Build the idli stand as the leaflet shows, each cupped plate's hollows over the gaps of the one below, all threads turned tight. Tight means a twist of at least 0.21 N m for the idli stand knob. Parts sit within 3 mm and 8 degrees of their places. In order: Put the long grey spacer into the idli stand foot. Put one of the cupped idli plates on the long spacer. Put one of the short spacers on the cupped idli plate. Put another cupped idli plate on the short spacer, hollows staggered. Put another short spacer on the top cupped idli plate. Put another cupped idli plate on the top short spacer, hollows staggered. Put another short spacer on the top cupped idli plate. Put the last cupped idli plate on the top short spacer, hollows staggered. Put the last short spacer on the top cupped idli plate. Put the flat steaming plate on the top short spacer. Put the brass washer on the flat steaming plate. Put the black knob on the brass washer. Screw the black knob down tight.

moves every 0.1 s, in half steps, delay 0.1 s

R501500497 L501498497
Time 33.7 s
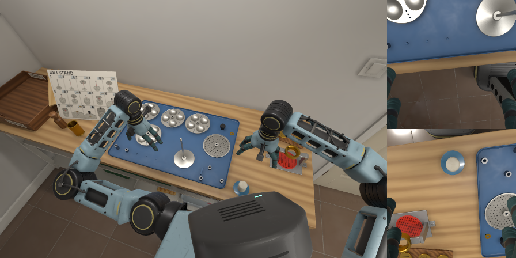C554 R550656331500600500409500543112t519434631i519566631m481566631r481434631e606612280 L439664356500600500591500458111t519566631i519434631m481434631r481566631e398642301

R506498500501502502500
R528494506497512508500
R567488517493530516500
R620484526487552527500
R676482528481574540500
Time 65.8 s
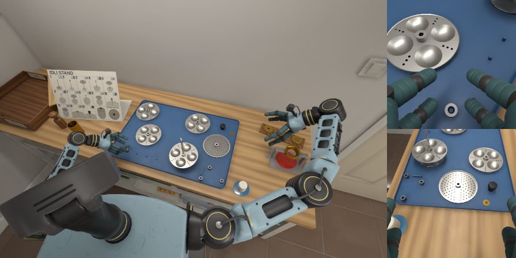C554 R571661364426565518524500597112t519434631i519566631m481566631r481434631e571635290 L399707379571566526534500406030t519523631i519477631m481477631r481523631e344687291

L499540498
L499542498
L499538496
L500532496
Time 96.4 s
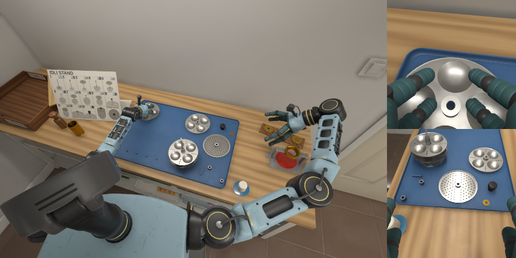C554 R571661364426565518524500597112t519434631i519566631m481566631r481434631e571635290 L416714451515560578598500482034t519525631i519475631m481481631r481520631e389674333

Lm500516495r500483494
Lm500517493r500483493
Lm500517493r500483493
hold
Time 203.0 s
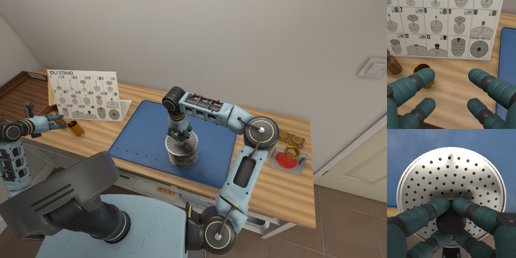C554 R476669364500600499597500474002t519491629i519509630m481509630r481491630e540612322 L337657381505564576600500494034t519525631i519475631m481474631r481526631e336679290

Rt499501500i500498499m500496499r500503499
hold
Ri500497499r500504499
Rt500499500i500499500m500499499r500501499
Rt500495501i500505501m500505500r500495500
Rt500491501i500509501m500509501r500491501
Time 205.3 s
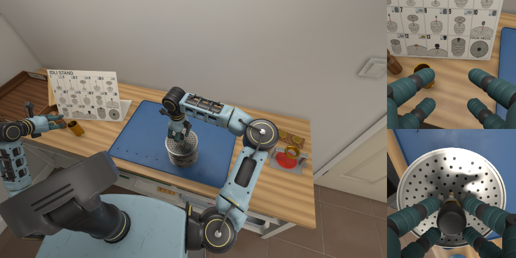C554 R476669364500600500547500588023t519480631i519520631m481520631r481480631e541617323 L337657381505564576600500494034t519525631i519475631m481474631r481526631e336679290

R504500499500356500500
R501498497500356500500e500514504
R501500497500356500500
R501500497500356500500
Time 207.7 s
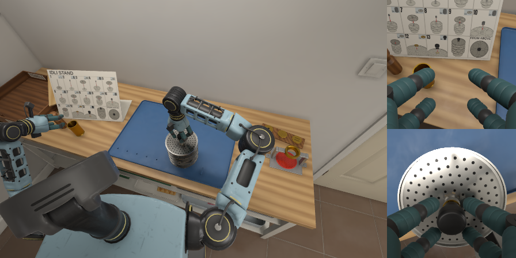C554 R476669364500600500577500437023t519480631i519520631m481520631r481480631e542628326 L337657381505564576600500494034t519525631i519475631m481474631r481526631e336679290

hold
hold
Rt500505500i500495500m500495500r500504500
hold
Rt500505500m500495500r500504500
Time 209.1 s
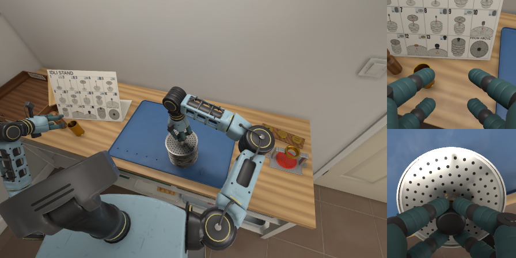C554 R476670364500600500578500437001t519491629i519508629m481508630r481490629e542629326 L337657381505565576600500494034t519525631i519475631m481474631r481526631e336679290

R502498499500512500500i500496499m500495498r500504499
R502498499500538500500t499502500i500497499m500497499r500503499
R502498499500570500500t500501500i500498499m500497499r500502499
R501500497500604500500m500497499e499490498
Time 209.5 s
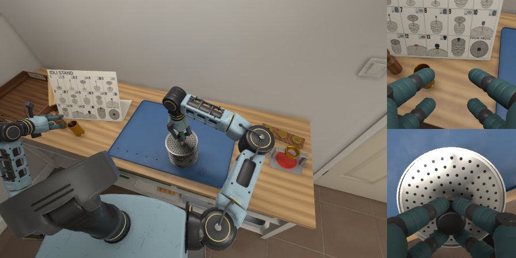C554 R476669364500600500570500429002t519490630i519509630m481510630r481490630e541628326 L337657381505564576600500494034t519525631i519475631m481474631r481526631e336679290

R501500497500626500500i500498500r500502500
R502500499500638500500t500501500i500499500m500498499r500501500
R502500499500642500500t499500500m500499500e499488498
R502500499500644500500i500501500r500501500
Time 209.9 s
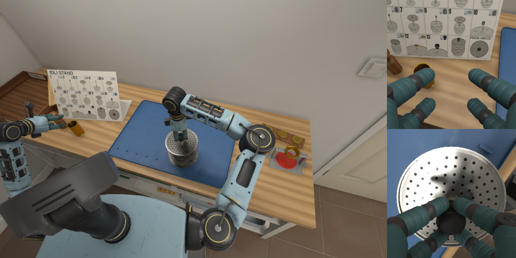C554 R476669364500600500507500400003t519490630i519510630m481510630r481489630e542627326 L337657381505565576600500494034t519525631i519475631m481474631r481526631e336680290

R502500499500644500500r500499500
R502500499500644500500e499488498
R503500497500644500500
R503500497500644500500
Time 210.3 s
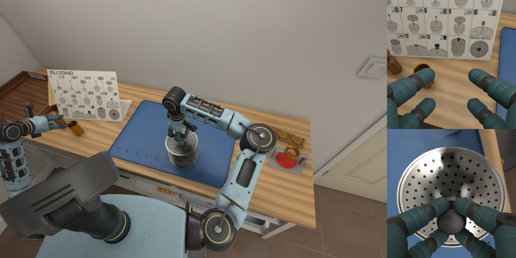C554 R476669364500600500424500435004t519490630i519510630m481511631r481489630e542625325 L337657381505564576600500494034t519525631i519475631m481474631r481526631e336679290

R502500499500644500500m500499500e499490498
R504500499500644500500
R504500499500644500500e499484496
R502500499500644500500r500499501
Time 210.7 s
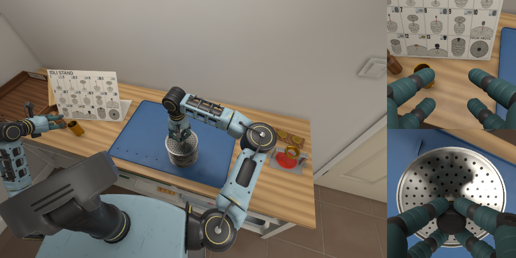C554 R476669364500600500401500512004t519490630i519510630m481511631r481489630e542623325 L337657381505564576600500494034t519525631i519475631m481474631r481526631e336679290

R502500499501644502500
R504500499501644502500e500486496
R503500497501644502500
R503500497500644500500
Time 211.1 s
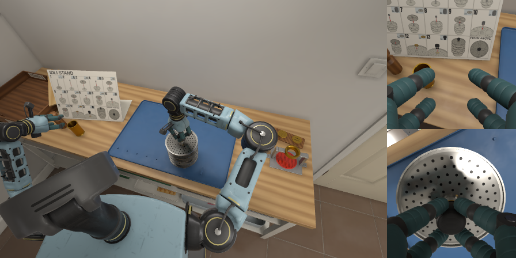C554 R476669364500600500433500575004t519490630i519510630m481511631r481489631e542621324 L337657381505564576600500494034t519525631i519475631m481474631r481526631e336680290

R503500497500644500500e497484497
R504500499500644500500
R503500497500644500500
R503500497501644502500e497484497
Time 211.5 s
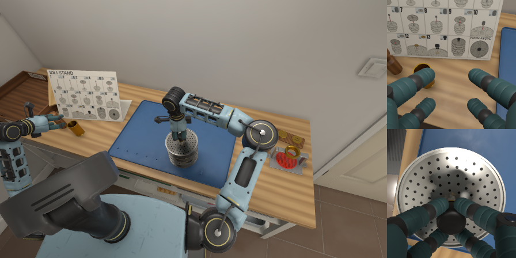C554 R476669364500600500520500598004t519490630i519510630m481511631r481489631e541618323 L337657381505564576600500494034t519525631i519475631m481474631r481526631e336680290

R501500497501644502500
R501500497501644502500
R501500497500644500500e496482495
R503502497500644500500
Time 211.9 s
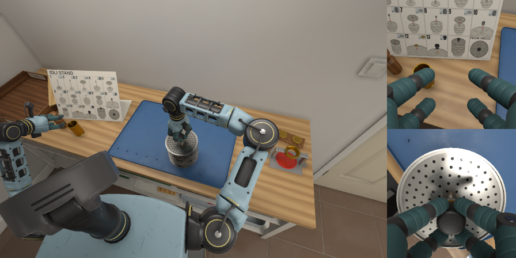C554 R476670364500600500586500552004t519490630i519510630m481511631r481489631e541615323 L337657381505564576600500494034t519525631i519475631m481474631r481526631e336679290

R501500497500636500500
R501500497500620500500e496482495
R501500497500590500500
R501500497500554500500
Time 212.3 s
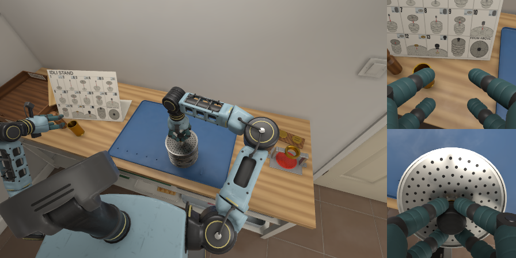C554 R476670364500600500599500490004t519490630i519510630m481511631r481489631e541613322 L337657381505564576600500494034t519525631i519475631m481474631r481526631e336679290

R501500497
hold
hold
hold
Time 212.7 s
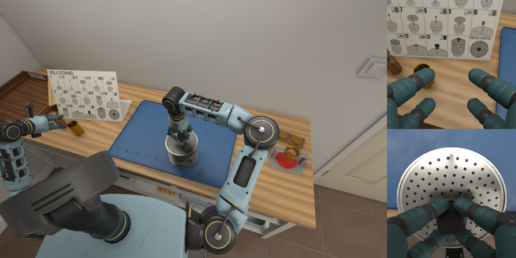C554 R476670364500600500596500473004t519490630i519510630m481511631r481489631e540612322 L337657381505564576600500494034t519525631i519475631m481474631r481526631e336679290

hold
Rm500499500
Rt500499500i500501500m500501500r500499500
Rt500497500i500503500m500503500r500497500
Rt500494500i500506500m500506500r500494500
Rt500491501i500510501m500510500r500491501
Ri500510501m500510500
Rt500496500i500506501m500505500r500496500
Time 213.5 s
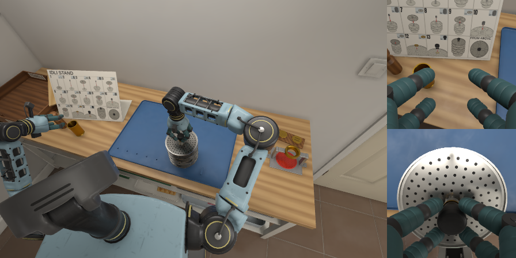C554 R476670364500600500596500473021t519481631i519518631m481519631r481482631e540612322 L337657381505565576600500494034t519525631i519475631m481474631r481526631e336679289

Rt500499500i500502500m500501500
Ri500499500m500499500
R504500499500498500500i500499500
R504500499500476500500m500499500
R503500497500446500500
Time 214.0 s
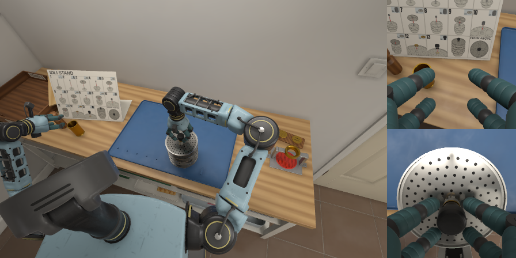C554 R476670364500600500597500477023t519480631i519520631m481520631r481480631e540612322 L337657381505564576600500494034t519525631i519475631m481474631r481526631e336679290

R501500497500410500500
R501500497501384502500e501514504
R502498499501368502500
R501498497500360500500
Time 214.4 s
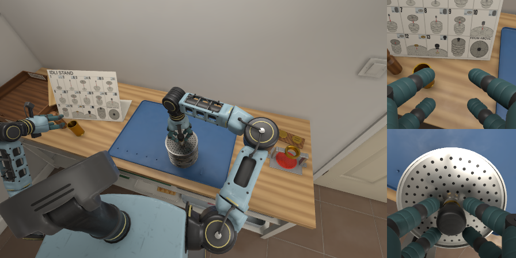C554 R476670364500600500597500525023t519480631i519520631m481520631r481480631e541614322 L337657381505565576600500494034t519525631i519475631m481474631r481526631e336679290

R503498497500356500500
R501500497502356499500e502516506
R504500499500356500500
R502500499500356500500
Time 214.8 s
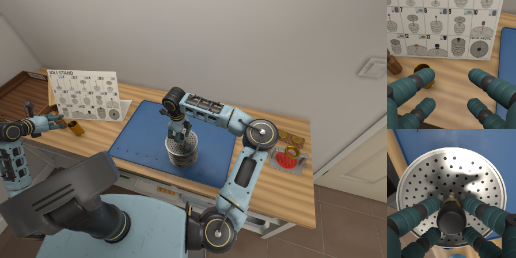C554 R476670364500600500538500592023t519480631i519520631m481520631r481480631e541617323 L337657381505565576600500494034t519525631i519475631m481474631r481526631e336679290

R504500499500356500500e501514504
R501500497500356500500
R501500497500356500500
R501498497500356500500e500514504
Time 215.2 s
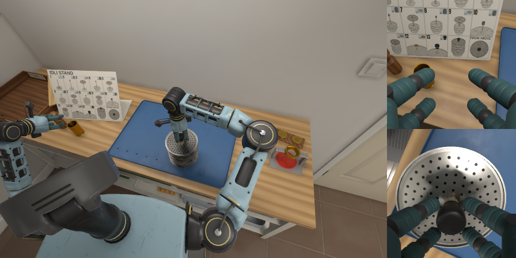C554 R476670364500600500467500594023t519480631i519520631m481520631r481480631e542619324 L337657381505565576600500494034t519525631i519475631m481474631r481526631e336680290

R503498497500356500500
R503500497500356500500
R501500497500356500500e498514505
R502500499500358500500
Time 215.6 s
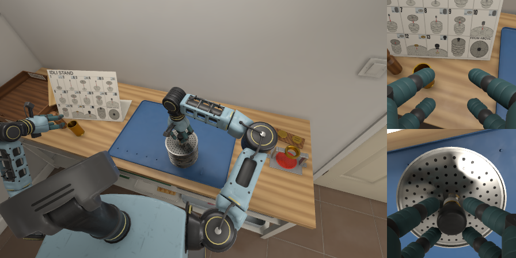C554 R476670364500600500408500539023t519480631i519520631m481520631r481480631e542622324 L337657381505564576600500494034t519525631i519475631m481474631r481526631e336679290

R501500497500358500500
R501498497500356500500e499508503
R503500497500356500500
R504498499500356500500
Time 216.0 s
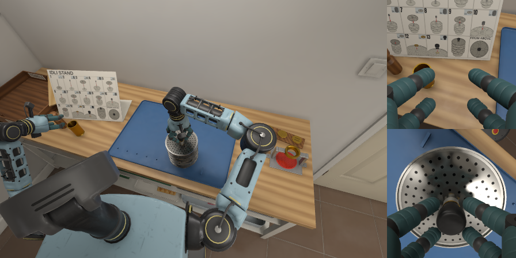C554 R476670364500600500413500450023t519480631i519520631m481520631r481480631e542624325 L337657381505565576600500494034t519525631i519475631m481474631r481526631e336679290

R504500499500356500500e499510503
R501500497502356499500
R501500497502356499500
R501498497500356500500e499508503
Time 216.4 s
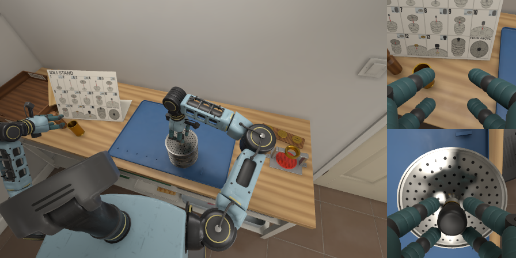C554 R476670364500600500478500402023t519480631i519520631m481520631r481480631e542626325 L337657381505565576600500494034t519525631i519475631m481474631r481526631e336680290

R501498497500356500500
R503500497500358500500
R503500497500374500500
R501498497501394502500e500502500
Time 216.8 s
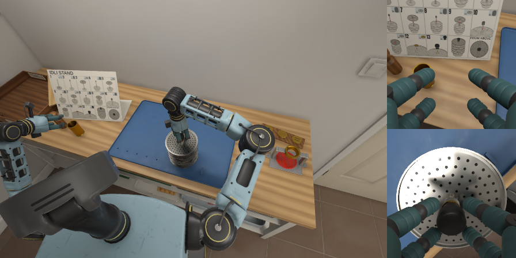C554 R476670364500600500555500417023t519480631i519520631m481520631r481480631e541628326 L337657381505564576600500494034t519525631i519475631m481474631r481526631e336679290

R501500497500430500500
R501500497500462500500
hold
hold
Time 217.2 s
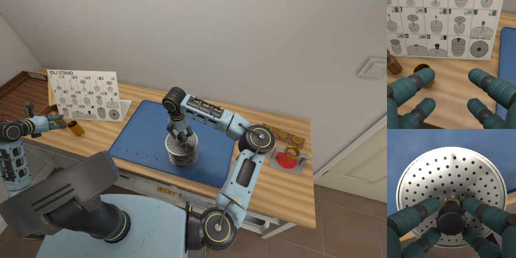C554 R476670364500600500578500437023t519480631i519520631m481520631r481480631e541628326 L337657381505565576600500494034t519525631i519475631m481474631r481526631e336679290

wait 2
Rt500505500i500495500m500495500r500505500
hold
Rt500505500i500495500m500495500
Rt500505500i500495500m500495500r500505500
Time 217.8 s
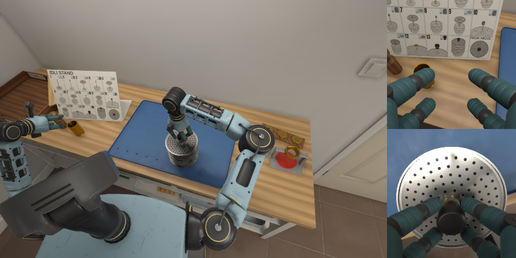C554 R476670364500600500578500438015t519485631i519516631m481516631r481484631e541628326 L337657381505564576600500494034t519525631i519475631m481474631r481526631e336679290

Rt500505500i500495500m500495500r500504500
Rr500504500
Rt500506497i500491496m500491496r500508496
Rt500511494i500483491m500483491r500516492
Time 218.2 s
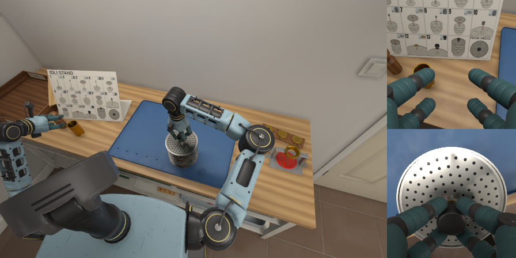C554 R476670364500600500578500438008t519488632i519512631m481512631r481488631e541628326 L337657381505565576600500494034t519525631i519475631m481474631r481526631e336679290

Rt500511494i500483491m500483491r500516492
Rt500509496i500485493m500485493r500514494
Rt499510496i500483492m500483492r500516492
Ri500482491m500482491r500518491
Rr500517492
Ri500483492m500484492r500516492
R502498499t499508496i500484493m500485493r500514493
R502500499t499508497i500485493m500486493r500514494
R502504499t499507497i500486493m500487494r500513494
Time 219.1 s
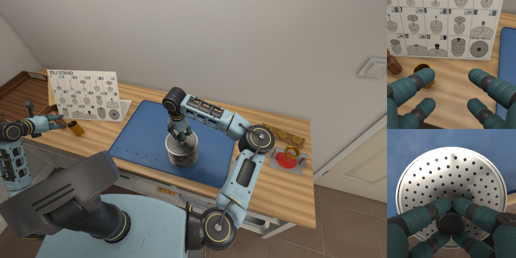C554 R476670364500600500578500438000t519493629i519509630m481508629r481491629e541628326 L337657381505564576600500494034t519525631i519475631m481474631r481526631e336679290

R502506499r500512494
R502508499501510502500r500513494
R502508499500530500500t499508497i500485493m500486493r500514494
R502508499500558500500t499509496i500484492m500484492r500515493
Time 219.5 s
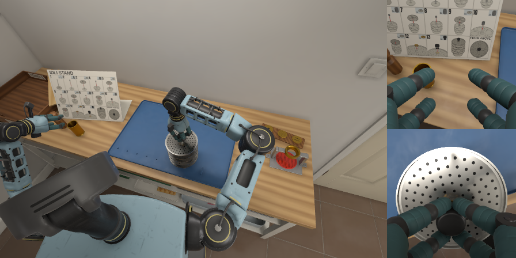C554 R476670364500600500576500435000t519493629i519509630m481508629r481492629e542628326 L337657381505564576600500494034t519525631i519475631m481474631r481526631e336679290

R502508499500584500500i500483492
R502508499500602500500i500484492
R502508499500612500500e500498500
R502508499500616500500m500485492r500514493e503492497
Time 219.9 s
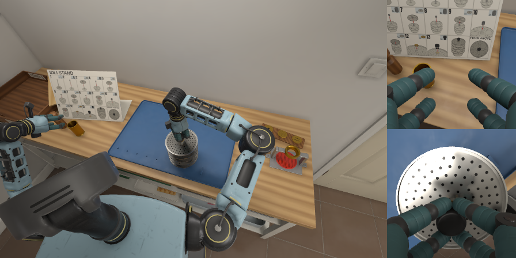C554 R476670364500600500531500405000t519493629i519509630m481508629r481492629e542628326 L337657381505564576600500494034t519525631i519475631m481474631r481526631e336679290

R504508499500616500500
R504508499498618501500
R504508499498618501500
R504508499500618500500e498496501
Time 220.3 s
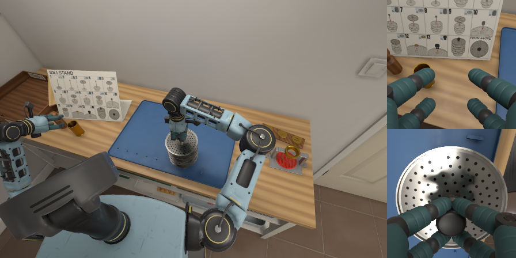C554 R476670364500600500474500403000t519493629i519509630m481508629r481492629e542627325 L337657381505564576600500494034t519525631i519475631m481474631r481526631e336679290

R504508499500616500500e501490497
R504508499500616500500
R504508499498618501500
R504508499498618501500
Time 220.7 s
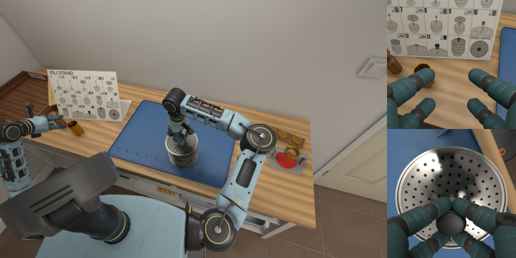C554 R476670364500600501420500440000t519493629i519508630m481508629r481492629e542625325 L337657381505564576600500494034t519525631i519475631m481474631r481526631e336679290

R504508499498618501500
R504508499500618500500e499490498
R503508497500618500500e499488498
R503508497500618500500e499490498
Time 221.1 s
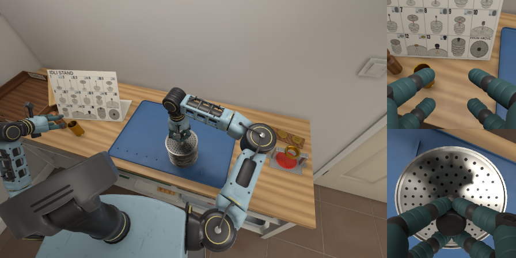C554 R476670364500600500400500503000t519493629i519508629m481508629r481492629e542624325 L337657381505564576600500494034t519525631i519475631m481474631r481526631e336679290

R503508497500618500500e499492498
R503508497500618500500e499492498
R503508497500618500500e499492498
R503508497498612501500e499492498
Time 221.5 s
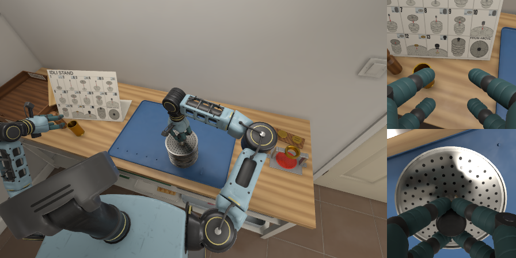C554 R476670364500600500423500564000t519492629i519507629m481508629r481493629e542622324 L337657381505564576600500494034t519525631i519475631m481474631r481526631e336679290

R504508499498598501500m500484492r500514493
R504508499500574500500
R504508499500546500500
hold
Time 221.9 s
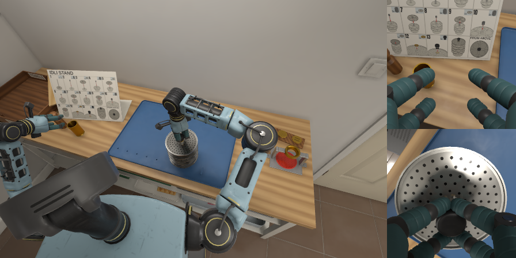C554 R476671364500600500466500594000t519492629i519506629m481508629r481494628e542621324 L337657381505564576600500494034t519525631i519475631m481474631r481526631e336679290

hold
hold
hold
R503508497500516500500
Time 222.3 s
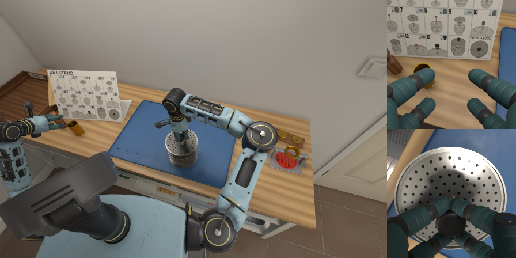C554 R476671364500600500469500595000t519492629i519506629m481508629r481494628e542621324 L337657381505564576600500494034t519525631i519475631m481474631r481526631e336679290

R503508497500530500500
R503508497500542500500
R503508497498544501500r500511495
R501508497498534501500
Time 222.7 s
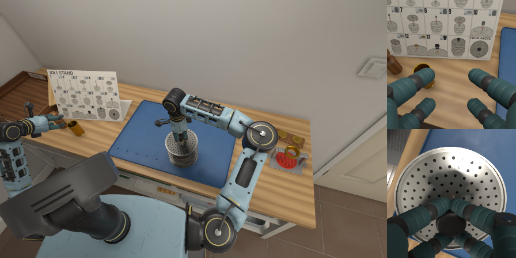C554 R476671364500600501487499599000t519492629i519505628m481508629r481495628e542620324 L337657381505564576600500494034t519525631i519475631m481474631r481526631e336679290

hold
hold
Ri500488494m500485493
hold
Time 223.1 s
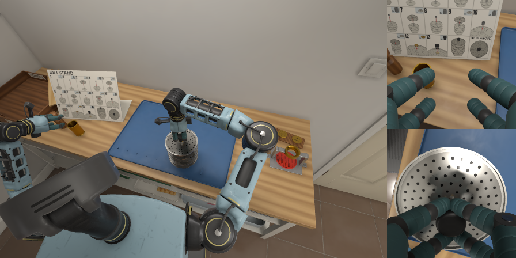C554 R476671364500600500495500600000t519492629i519505628m481508629r481495628e542620324 L337657381505564576600500494034t519525631i519475631m481474631r481526631e336679290

hold
R504508499500518500500t499509496
R504510499500532500500
R504510499500542500500
R504510499500544500500i500489494r500510495
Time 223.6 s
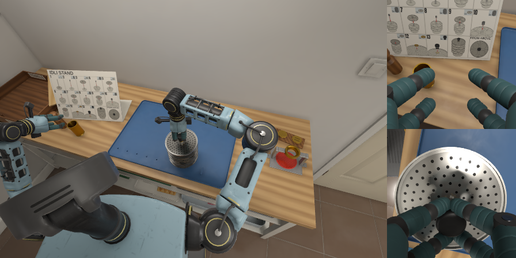C554 R476671364500600500507500600000t519492629i519505628m481508629r481495628e542620324 L337657381505564576600500494034t519525631i519475631m481474631r481526631e336679290

R504510499500534500500
hold
hold
hold
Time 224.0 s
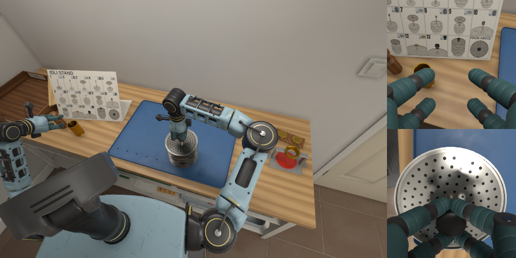C554 R476671364500600501521499598000t519492629i519505628m481508629r481495628e542620324 L337657381505564576600500494034t519525631i519475631m481474631r481526631e336679290

hold
R504508499498518501500e496496501
R504510499498532501500e499492498
R504510499500542500500e499492498
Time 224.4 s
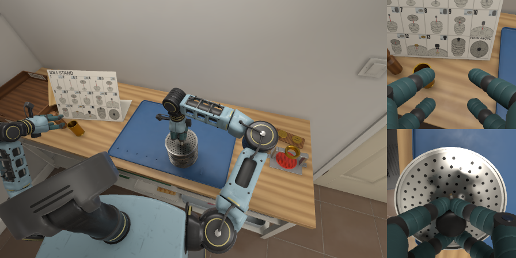C554 R476671364500600500527500596000t519492629i519505628m481508629r481495628e542619324 L337657381505564576600500494034t519525631i519475631m481474631r481526631e336679290

R503510497500544500500
R501510497500534500500i500488494m500484492r500511495
hold
hold
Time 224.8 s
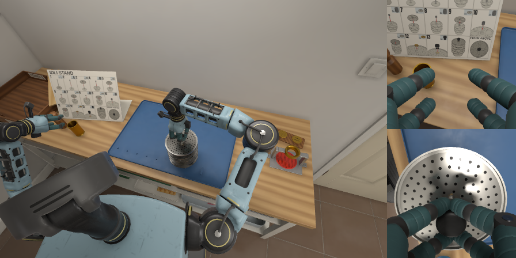C554 R476671364500600501545499590000t519492629i519505628m481508629r481495628e542618323 L337657381505564576600500494034t519525631i519475631m481474631r481526631e336679290

hold
hold
R504506499498498501500
R504504499498494501500
R503502497500492500500
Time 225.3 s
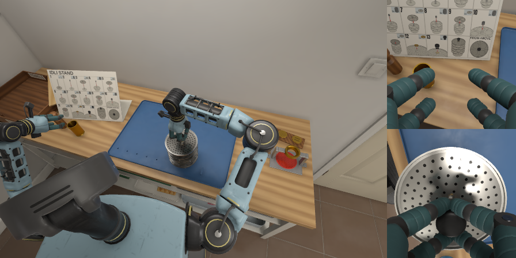C554 R476671364500600501545500589000t519492629i519505628m481508629r481495628e541618323 L337657381505564576600500494034t519525631i519475631m481474631r481526631e336679290

R503500497500492500500
R503500497500494500500
R503500497500496500500i500488494m500485493
hold
